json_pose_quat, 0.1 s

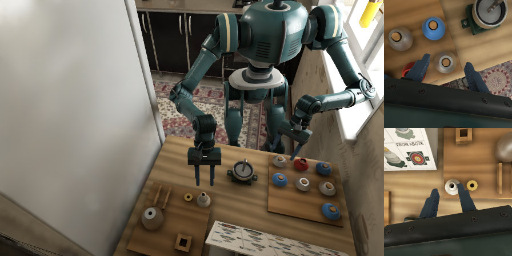R 597 -363 123, 52 -5 -85, -11 -99 -1, 38. L 474 -35 86, 31 -34 -89, -75 -66 -1, 70. Base. Camera 987 -394 820, -68 0 -73, 6 100 -6
{"right": {"position": [0.597, -0.363, 0.123], "rotation": [0.012, 0.961, -0.056, 0.271], "gripper": 0.038}, "left": {"position": [0.474, -0.035, 0.086], "rotation": [0.093, 0.884, -0.402, 0.220], "gripper": 0.070}, "base": [0.000, 0.000, 0.000]}

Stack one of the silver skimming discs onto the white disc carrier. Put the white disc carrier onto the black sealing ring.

{"right": {"position": [0.603, -0.373, 0.104], "rotation": [0.018, 0.959, -0.064, 0.275]}}
